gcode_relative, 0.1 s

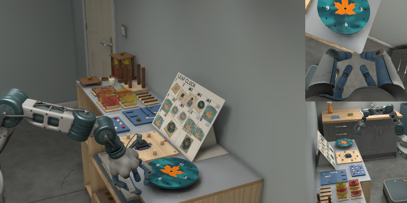R 608 -295 93, 43 6 -90, -31 -93 -20, 40, tips 0 -30 157, 29 0 157, 0 30 158, -29 0 157. Base. Camera 214 -1386 871, 35 86 -38, 92 -38 0

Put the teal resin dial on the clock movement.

G91 G1 X2.2 Y6.8 Z2.7 A2.4 B-1.0 C-0.9 S40.3
